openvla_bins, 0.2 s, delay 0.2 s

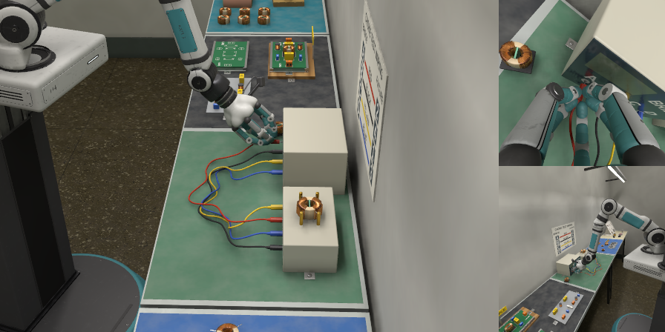R 53 -82 1887, 71 63 33, -32 70 -64, 12, tips 0 -14 147, 13 -4 147, 8 11 147, -8 11 147, -14 -4 147. Base. Camera 1037, -1 -83 -55

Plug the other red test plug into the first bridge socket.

130 128 128 128 128 128 16 128 128 128 128 128 128 128 128 128 128 128 128 128 128 128 128 128 128
